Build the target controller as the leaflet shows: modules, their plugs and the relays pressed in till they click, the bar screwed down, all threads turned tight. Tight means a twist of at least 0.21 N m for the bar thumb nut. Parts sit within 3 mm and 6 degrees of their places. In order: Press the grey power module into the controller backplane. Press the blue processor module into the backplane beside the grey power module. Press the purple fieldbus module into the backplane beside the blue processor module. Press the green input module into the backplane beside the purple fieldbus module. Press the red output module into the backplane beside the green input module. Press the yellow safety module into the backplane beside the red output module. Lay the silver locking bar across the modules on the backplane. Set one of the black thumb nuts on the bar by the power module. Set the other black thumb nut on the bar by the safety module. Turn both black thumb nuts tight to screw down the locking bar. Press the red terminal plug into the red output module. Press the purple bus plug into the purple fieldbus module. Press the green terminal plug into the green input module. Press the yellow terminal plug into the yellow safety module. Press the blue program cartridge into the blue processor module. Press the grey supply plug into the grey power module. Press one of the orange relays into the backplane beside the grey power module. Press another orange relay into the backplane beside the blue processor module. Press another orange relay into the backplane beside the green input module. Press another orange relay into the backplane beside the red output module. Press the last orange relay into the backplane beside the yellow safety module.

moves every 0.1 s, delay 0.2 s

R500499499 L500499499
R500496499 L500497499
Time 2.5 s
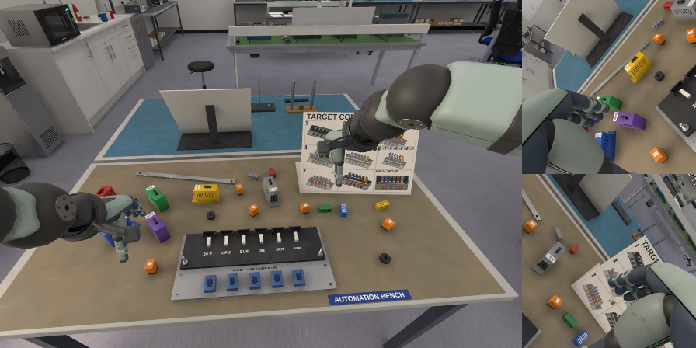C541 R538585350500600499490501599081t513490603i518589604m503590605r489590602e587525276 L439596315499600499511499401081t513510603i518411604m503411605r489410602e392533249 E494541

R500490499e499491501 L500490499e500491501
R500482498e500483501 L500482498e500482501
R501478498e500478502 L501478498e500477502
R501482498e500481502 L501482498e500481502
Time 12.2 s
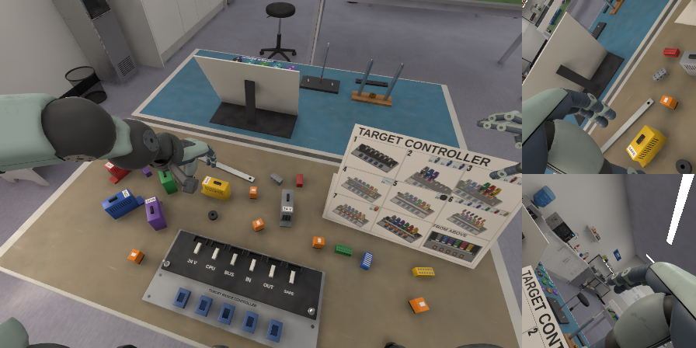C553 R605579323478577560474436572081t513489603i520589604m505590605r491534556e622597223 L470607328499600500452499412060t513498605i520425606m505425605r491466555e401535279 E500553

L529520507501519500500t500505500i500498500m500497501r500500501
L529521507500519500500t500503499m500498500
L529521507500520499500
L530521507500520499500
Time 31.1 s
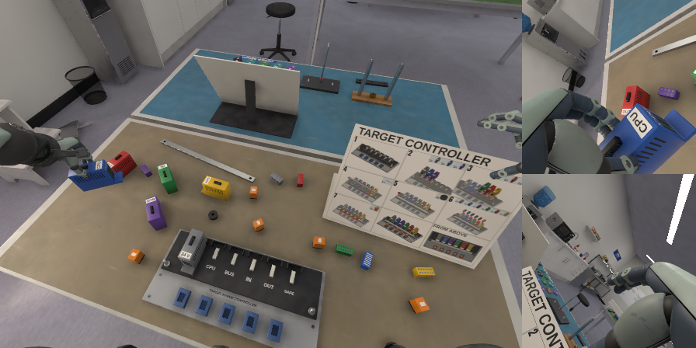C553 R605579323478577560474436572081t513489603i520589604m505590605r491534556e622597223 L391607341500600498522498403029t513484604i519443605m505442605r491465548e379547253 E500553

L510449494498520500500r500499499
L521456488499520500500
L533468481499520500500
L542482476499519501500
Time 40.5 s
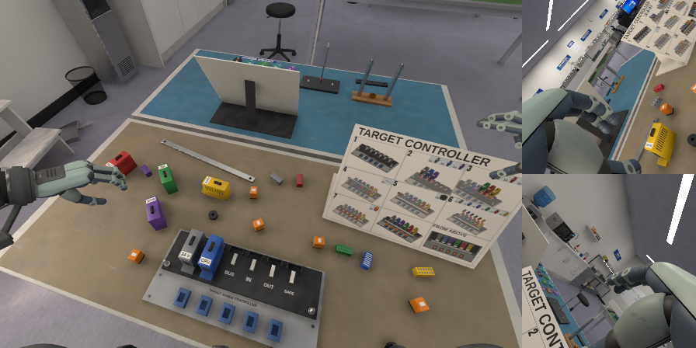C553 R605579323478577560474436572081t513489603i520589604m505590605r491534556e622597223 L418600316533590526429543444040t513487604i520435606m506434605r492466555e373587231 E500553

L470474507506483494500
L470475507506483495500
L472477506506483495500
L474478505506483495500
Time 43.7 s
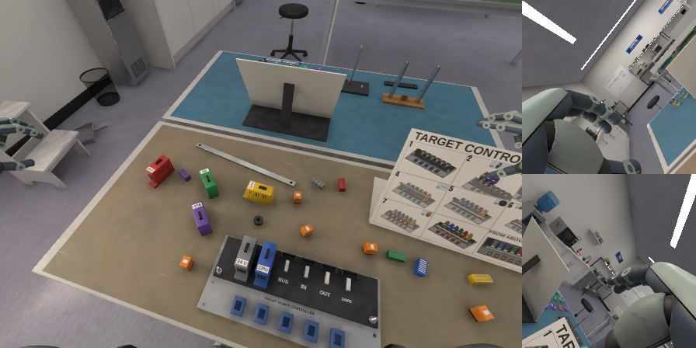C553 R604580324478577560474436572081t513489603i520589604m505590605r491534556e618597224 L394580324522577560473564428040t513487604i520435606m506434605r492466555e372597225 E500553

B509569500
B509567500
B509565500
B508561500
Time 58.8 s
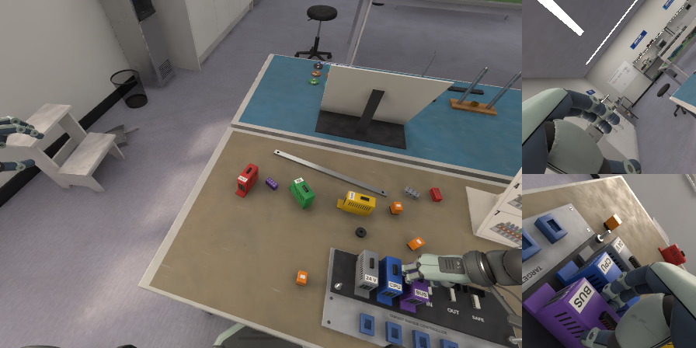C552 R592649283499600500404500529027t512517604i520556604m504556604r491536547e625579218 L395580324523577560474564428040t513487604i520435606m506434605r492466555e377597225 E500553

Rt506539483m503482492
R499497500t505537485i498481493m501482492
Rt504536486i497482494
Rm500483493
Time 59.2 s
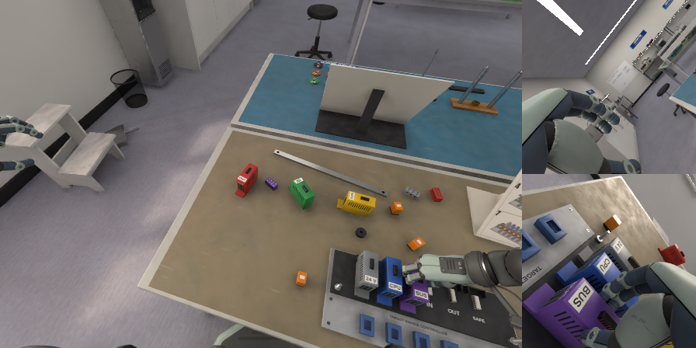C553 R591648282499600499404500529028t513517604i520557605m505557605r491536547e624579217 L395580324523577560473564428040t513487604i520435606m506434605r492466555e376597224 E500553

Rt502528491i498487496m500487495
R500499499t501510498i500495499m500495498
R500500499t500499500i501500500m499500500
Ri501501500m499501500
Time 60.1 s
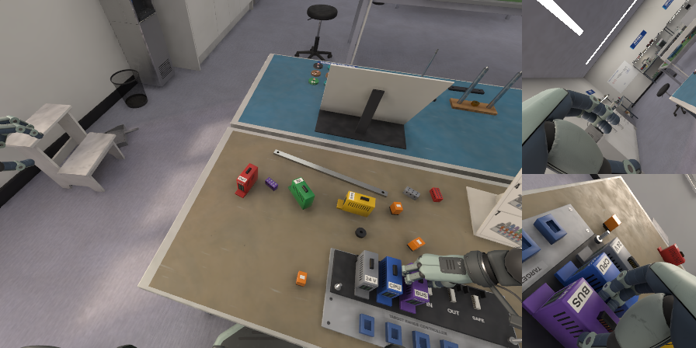C553 R592648283499600500404499529032t513514604i521559605m505558605r491536547e624579218 L395580324523577560474564428040t513487604i520435606m506434605r492466555e376597225 E500553

R492479508500506500500t500499500i499504500m500506500r500498505
R489484512500512500500t500502500m500501500r500499505
R486490516500516500500r500500504
R484494518500518501500t500499500i500502500m500501500r500500503
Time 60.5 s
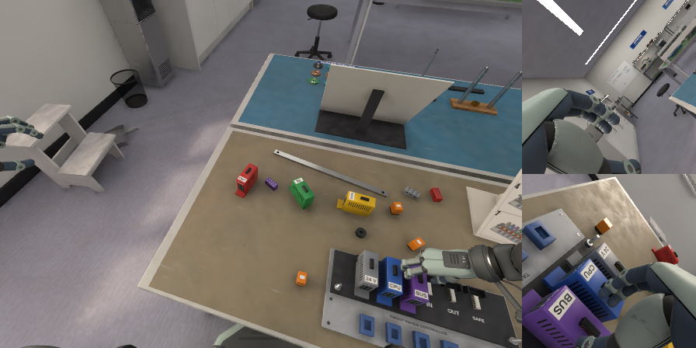C553 R589641286500600500407500537043t513511604i520566605m505568605r492534552e624580218 L395580324523577560474564428040t513487604i520435606m506434605r492466555e376597225 E500553

R483496519500519501500t500495500i500506500m500505500
R482498520500520500500t500493500i500507500m500507500r500500501
R482499520500520500500
R483499520500520500500i500503500
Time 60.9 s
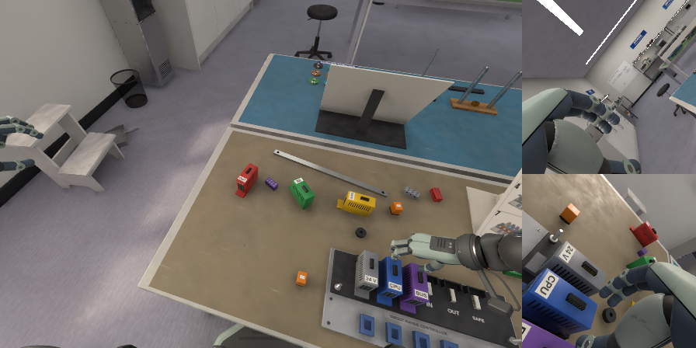C553 R582639294500600499420500560050t513508604i520571606m505571605r491534555e625580220 L395580324523577560474564428040t513487604i520435606m506434605r492466555e376597225 E500553

R483499519501520501500
R483499519501519501500
R483500519500520500500
R483500519500520500500
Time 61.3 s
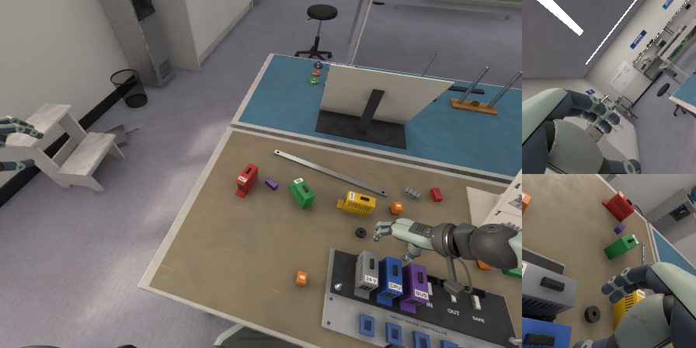C553 R576639302499600500438499578056t513505604i520573606m505574605r491534555e626579227 L395580324523577560474564428040t513487604i520435606m506434605r492466555e376597225 E500553

R483500519500519500500
R483499519500519500500
R483499519500520500500
R483499519500520500500
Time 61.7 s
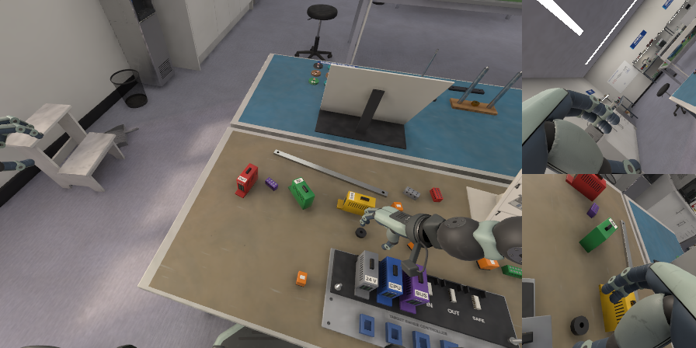C553 R568639310500600500462500592056t513505604i520574606m505574605r491534555e626575243 L395580324523577560474564428040t513487604i520435606m506434605r492466555e376597225 E500553

R483500519500520500500
R483500519500520500500
R483500519500520500500
R483499519500520501500
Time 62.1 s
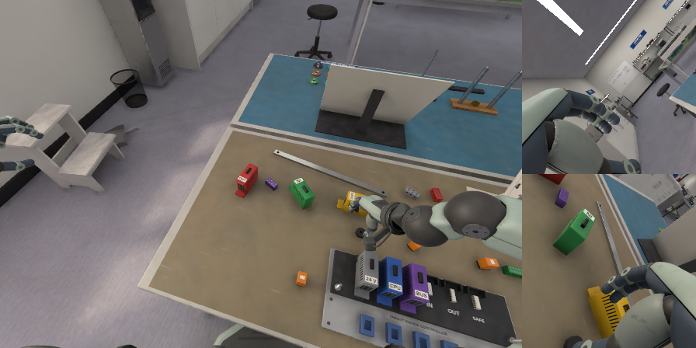C553 R561639318500600500489500599056t513505604i520574606m505574605r491534555e619569267 L395580324523577560474564428040t513487604i520435606m506434605r492466555e376597224 E500553

R483499520500520501500e454476553
R483499519500520500500e447469548
R483499519500520500500e442468541
R483499519500520500500e441473532
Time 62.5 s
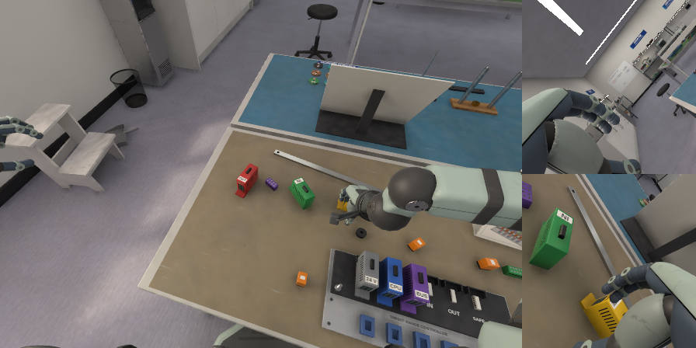C553 R554639327500600500518500598056t513505604i520574606m505574605r491534555e601559289 L395580324523577560474564428040t513487604i520435606m506434605r492466555e376597224 E500553

R483499519500520500500e442477525
R484499520501520500500e443480519
R484499519501520500500e446485514
R484499519500520501500e448488509
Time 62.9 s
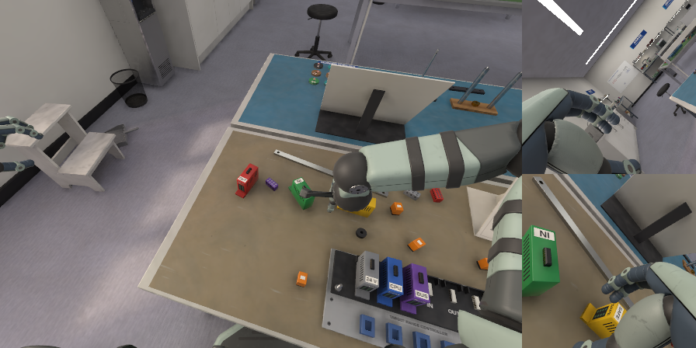C553 R546639336500600500548500588056t513505604i520574606m505574605r491534555e578548300 L395580324523577560474564428040t513487604i520435606m506434605r492466555e377597224 E500553

R484499519500520501500e450490506
R486499517500519500500e452494503
R487499515500519500500e454497501
R489499514500519500500e456501500
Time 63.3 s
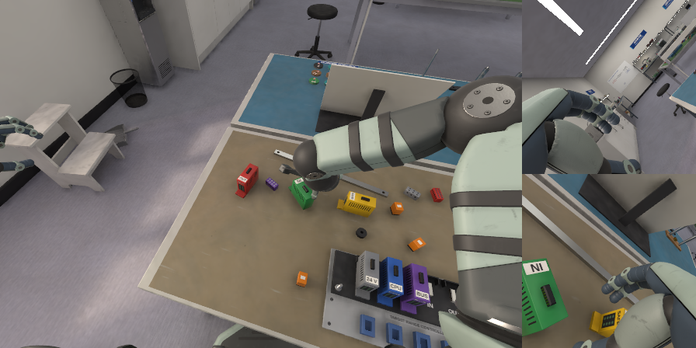C553 R539639344500600500571500570056t513505604i520574606m505574605r491534555e558544303 L395580324523577560474564428040t513487604i520435606m506434605r492466555e377597224 E500553

R490500513500519500500e461506500
R492502510500517500500e467510500
R494505507500513500500e475511500
R497507504500507500500e483510500
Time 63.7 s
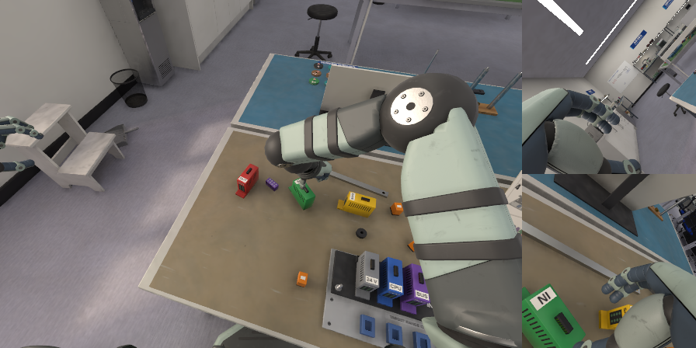C553 R535640349500600500586500551056t513505604i520574606m505574605r491534555e542546303 L395580324523577560474564428040t513487604i520435606m506434605r492466555e377597224 E500553

R499505501500503500500
hold
hold
hold
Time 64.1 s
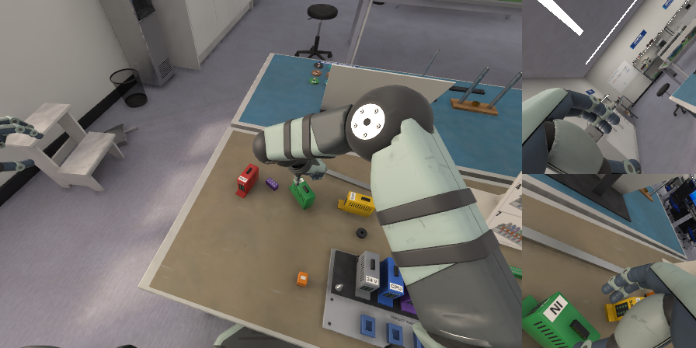C553 R534641351500600500591500543056t513505604i520574606m505574605r491534555e537548302 L395580324523577560474564428040t513487604i520435606m506434605r492466555e377597224 E500553

R501508499t500503500i500499500m500498500
R501516499501500501500t500506500i500496500m500495500
R500522499t500505500
R500522499t500505500i500496500m500495500
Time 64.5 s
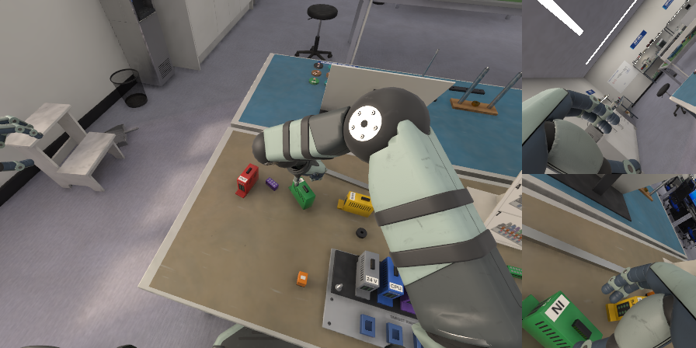C553 R533646351500600500591500542050t513508604i520571606m505571605r491534555e537550303 L395580324523577560474564428040t513487604i520435606m506434605r492466555e377597224 E500553

R500519498t500505500i500495500m500495500
R501513498m500495500
R501507498t500504500i500495500m500495500
Rt500504500i500495500m500495500
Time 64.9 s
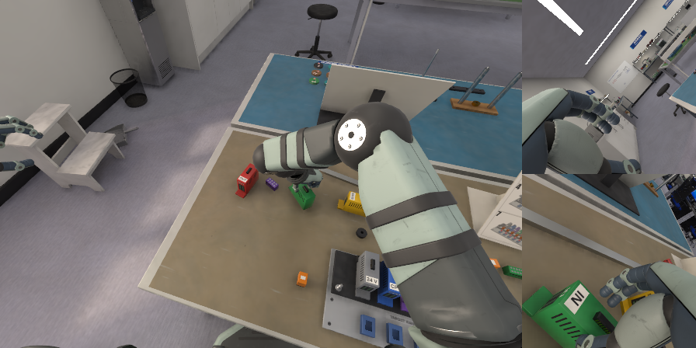C553 R533653351500600500590500543039t513513604i520566606m505565605r491534555e536556305 L395580324523577560474564428040t513487604i520435606m506434605r492466555e377597224 E500553

Rt500504500i500495500m500495500
Rt500504500i500494500m500495500
Rt500499500i500494500m500497500
Ri500497500m501500500
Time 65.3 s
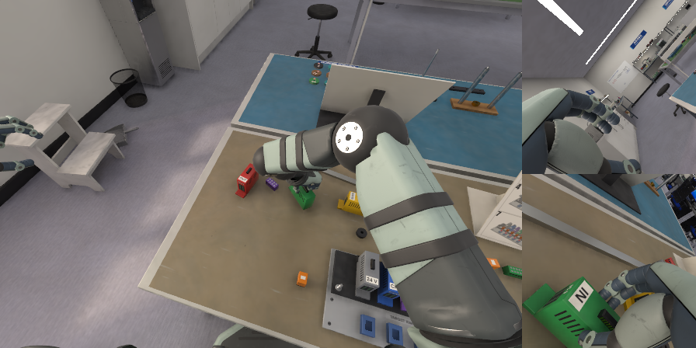C553 R533653351500600501590500543032t513516605i520561606m505561606r491534555e536556305 L395580324523577560474564428040t513487604i520435606m506434605r492466555e377597224 E500553

Rt500509499i500497499m500496499r500500499
Rt501520496i499494498m500492497r500500498
R501497499t502525493i499490497m500489496
R501485499r500500498
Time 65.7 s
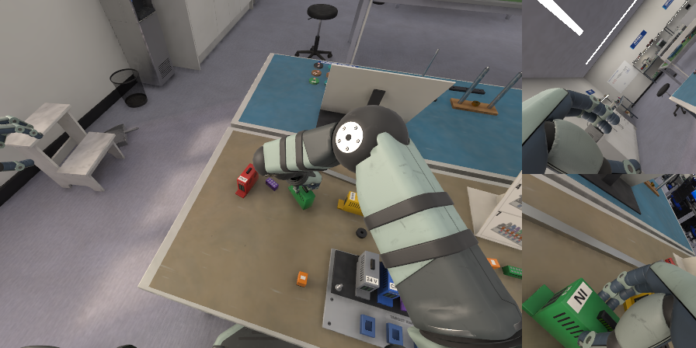C553 R533653351499600500590500543030t513517605i520559605m505559605r491534554e536556305 L395580324523577560474564428040t513487604i520435606m506434605r492466555e377597224 E500553

R501469499500499500500t502523493i499488497m499488496r500500498
R501455499500494500500r500500498
R502447498501489499500r500500498
R504443498501484499500
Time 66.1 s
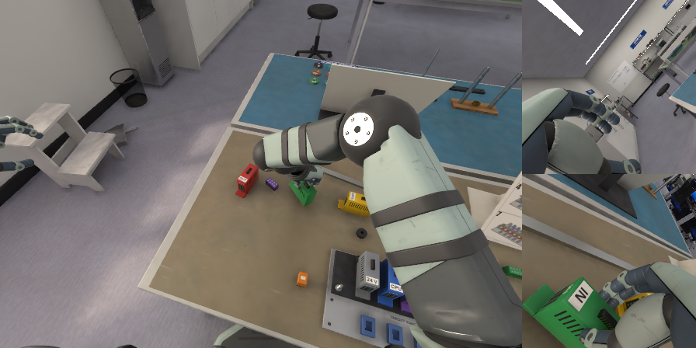C553 R533640351500600501588500548028t513518604i520559605m505559605r491534552e538548302 L395580324523577560474564428040t513487604i520435606m506434605r492466555e377597224 E500553

R510446499500482499500r500500498
R524454501500481499500
R539466503501480499500r500501498
R550481504501480500500
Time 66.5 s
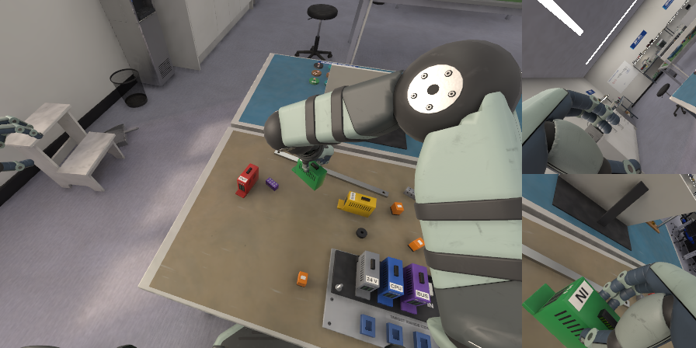C553 R540619352501600502572498569028t513518604i520559605m505559605r492534550e548529294 L395580324523577560474564428040t513487604i520435606m506434605r492466555e377597224 E500553

R556492505501481500500
R557498504501481500500r500501498e561499485
R556499504501481499500e561504481
R557499504501480499500
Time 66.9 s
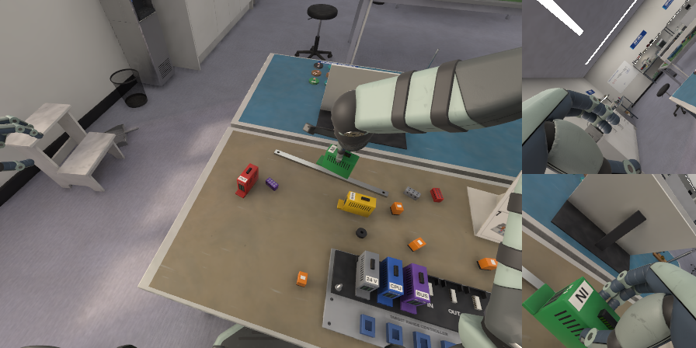C553 R559616354501600503553497584028t513518604i520559605m505559605r491535548e571524286 L395580324523577560474564428040t513487604i520435606m506434605r492466555e377597224 E500553

R557500504501480499500
R557499505502480499500
R557499505502480499500
R558499505502480500500
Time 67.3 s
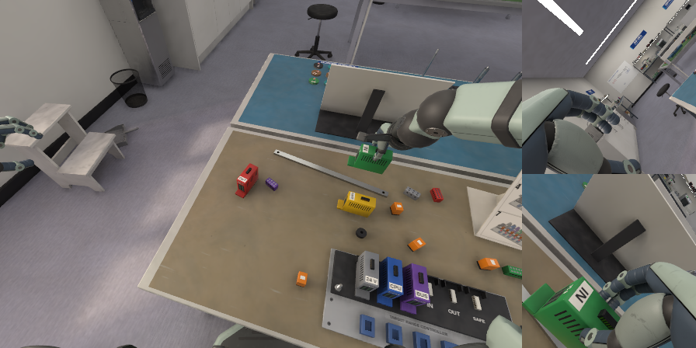C553 R585616357500600505524495597028t513518604i520559605m505559605r491536547e595529276 L395580324523577560474564428040t513487604i520435606m506434605r492466555e377597224 E500553

R556499502501480500500
R553499493501480499500
R547499480502480499500
R531499463502481499500
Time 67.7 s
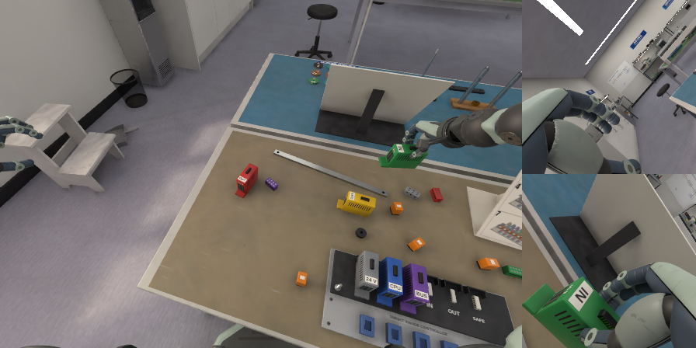C553 R605616357499600506499494600028t513518604i520559605m505559605r491536547e608537266 L395580324523577560474564428040t513487604i520435606m506434605r492466555e376597224 E500553

R513499451501481500500
R498499451501482500500e506491466
R494500454501484500500e487472484
R494499455501485500500e475462498
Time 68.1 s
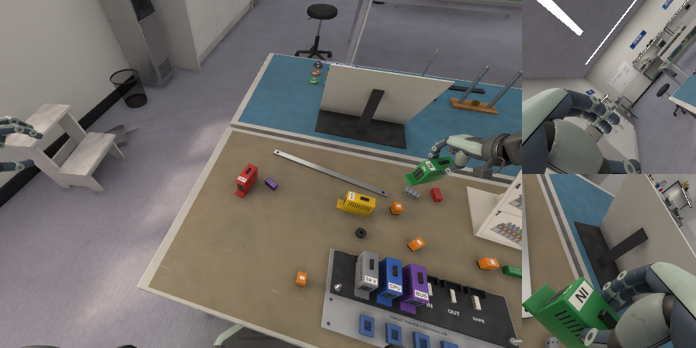C553 R613616340497600508473492596028t513518604i520559605m505559605r491536547e615538250 L395580324523577560473564428040t513487604i520435606m506434605r492466555e376597224 E500553

R494499450500483500500e474467502
R494498445501481501500e478475500
R494498441501480501500e483482500
R494499442501480501500e486487504
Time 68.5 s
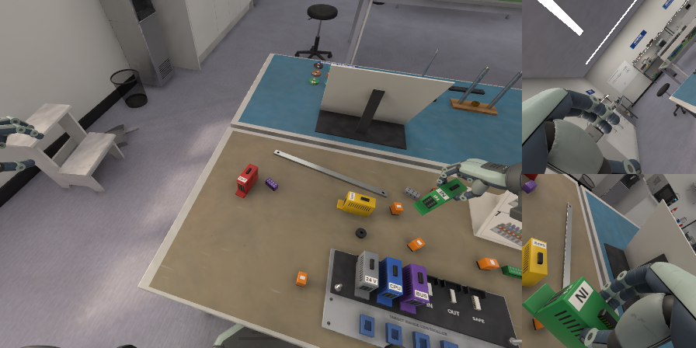C553 R610616317494600508447490584028t513518604i520559605m505559605r491536547e606525249 L395580324523577560474564428040t513487604i520435606m506434605r492466555e377597224 E500553

R494500443501480501500e488491510
R494502444500481501500e490496516
R494504444500480501500e494502521
R494512449500480501500e501512528
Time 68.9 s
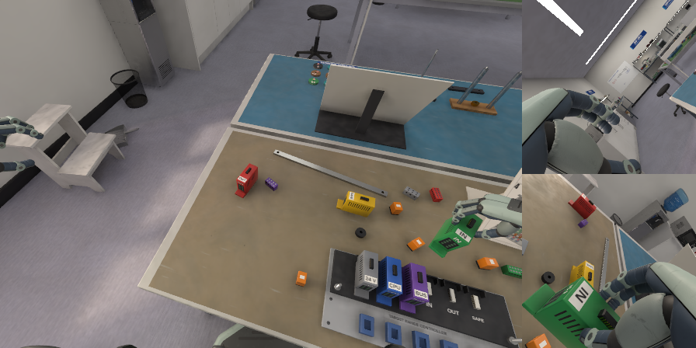C553 R608616294491599507426489566028t513518604i520559605m505559605r491536547e600520253 L395580324523577560474564428040t513487604i520435606m506434605r492466555e376597224 E500553

R496527457500480501500e511523528
R497539470500481501500e519531523
R499543483501481501500
R501539494500483501500
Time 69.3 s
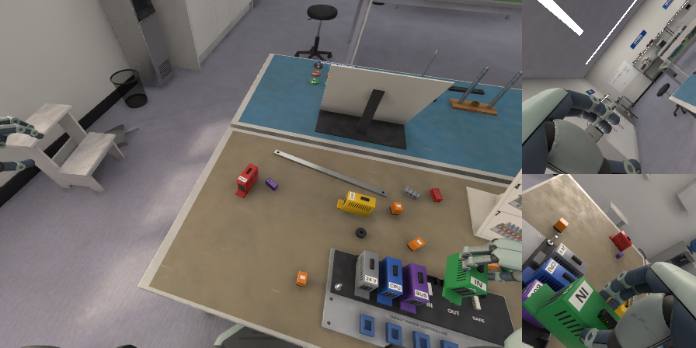C553 R606628278488599505411487543028t513518604i520559605m505559605r491536547e604528263 L395580324523577560474564428040t513487604i520435606m506434605r492466555e376597224 E500553

R500530498500489501500
R500520499500494500500e508515502
R499508499e504505498
hold
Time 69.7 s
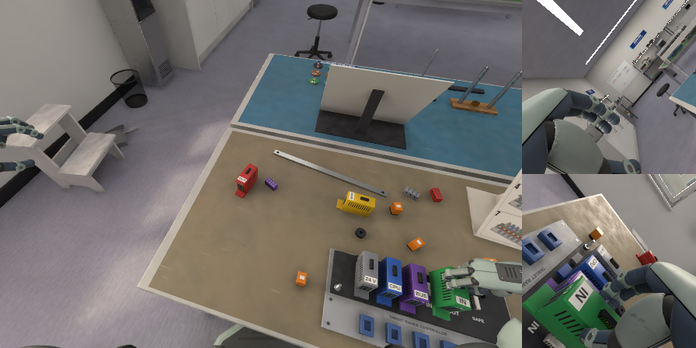C553 R606639277486599503406486530028t513518604i520559605m505559605r491536547e609539267 L395580324523577560473564428040t513487604i520435606m506434605r492466555e376597224 E500553

hold
hold
hold
R502505500
R503511501499500501500
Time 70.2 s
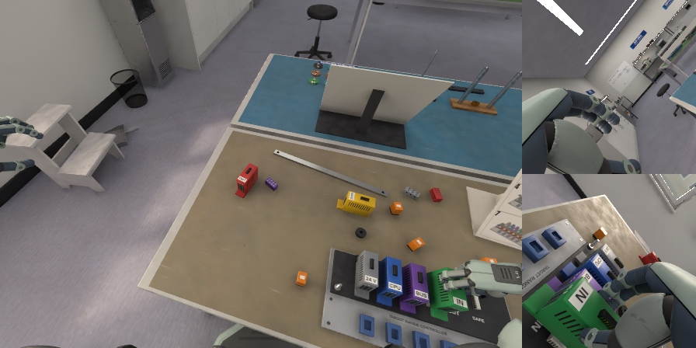C553 R606640277487599503405486529028t513518604i520559605m505559605r491536547e609539266 L395580324523577560474564428040t513487604i520435606m506434605r492466555e376597224 E500553

R502512500
R501508500
R502504498
R503501498500500499500
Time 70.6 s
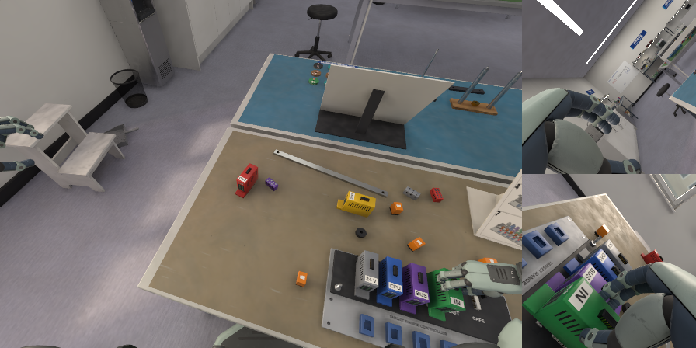C553 R606644278486599502405486529028t513518604i520559605m505559605r491536547e612542266 L395580324523577560474564428040t513487604i520435606m506434605r492466555e376597224 E500553

R500501499499500495500
R495501502497500490500
R493501503497500490500
R494501502498500492500
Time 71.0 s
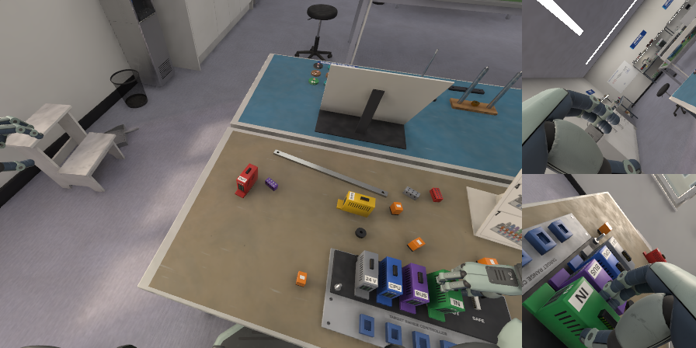C553 R606645278492600500405492529028t513518604i520559605m505559605r491536547e609541270 L395580324523577560474564428040t513487604i520435606m506434605r492466555e376597225 E500553

R497503501499500495500
R499505499
R500507498
R501509498
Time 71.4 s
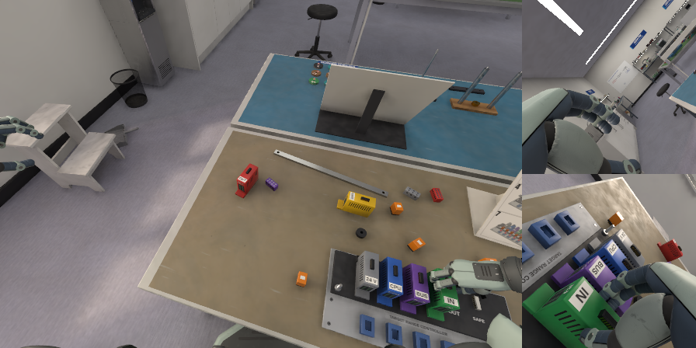C553 R605647279500600498404501529028t513518604i520559605m505559605r491536547e605539274 L395580324523577560474564428040t513487604i520435606m506434605r492466555e377597224 E500553

R501508499
hold
hold
hold
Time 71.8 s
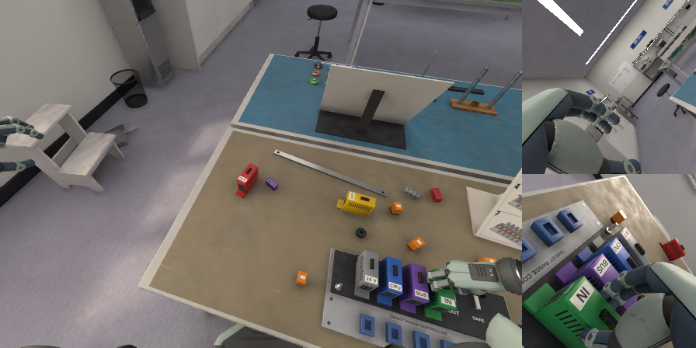C552 R605648279500600498404501529028t513518604i520559605m505559605r491536547e606540275 L395580324523577560474564428040t513487604i520435606m506434605r492466555e377597225 E500553

R501509498t502529490i498485496m500486495
R501512498t505544477i497476491m500477490r500500501
R501515497500501500500t508553465i496470487m499472485
R501517497t508553464i496471486r500501500
R501513497t508553463
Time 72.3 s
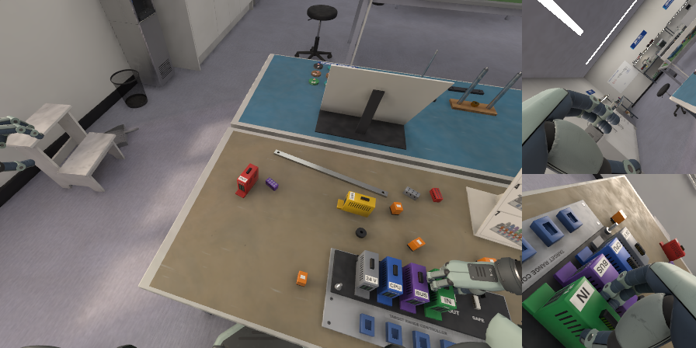C552 R605649279500600499404500529027t513518604i521557605m509558604r491536547e607542275 L395580324523577560474564428040t513487604i520435606m506434605r492466555e377597225 E500553

hold
hold
hold
R501506499499500500500t509552467i496473488m497475487
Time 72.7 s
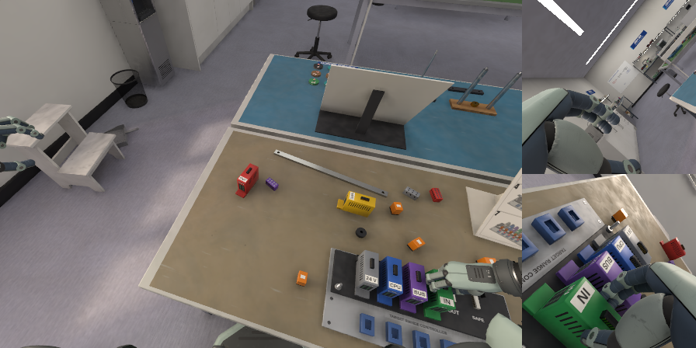C552 R605650279500600500404500529027t512518604i520557605m506557604r491537547e607542275 L395580324523577560474564428040t513487604i520435606m506434605r492466555e377597225 E500553

R500500499500500500500t507547474i497477491m498478489
R500498499t506544478i497479492m498480491
R500496499t505541481i496480493m499481492
Rt505539483i495481493m500482492
Rt504538484i497481493m498482492
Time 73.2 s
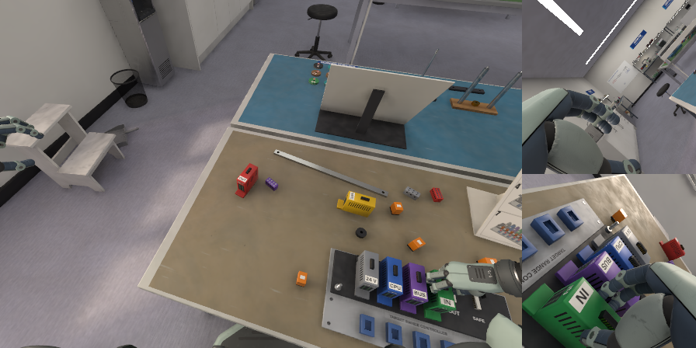C553 R604649279500600500404500530027t513518604i521557605m507558605r491537547e606541274 L395580324523577560473564428040t513487604i520435606m506434605r492466555e376597224 E500553

Rt504536485i498482493
Rt504536486i499482494
Rt503528491i499487496m499487495
R500499499t501510498i499495499m499495498
Rt499500500i499500500m499500500
